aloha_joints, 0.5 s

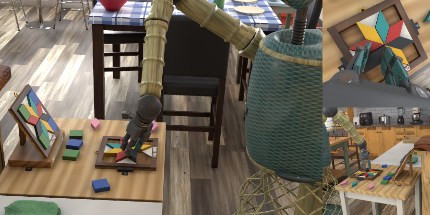R joints 123 3 47 115 92 62 145, 631 46 58, 31 -30 -90, -69 -73 0, 37. Torso joints 596. Camera 441 1729 1021, 4 -90 -42, -100 -6 3
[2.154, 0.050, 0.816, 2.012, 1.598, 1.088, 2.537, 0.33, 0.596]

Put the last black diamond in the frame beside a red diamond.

[2.140, 0.044, 0.806, 2.008, 1.583, 1.080, 2.549, 0.24, 0.596]
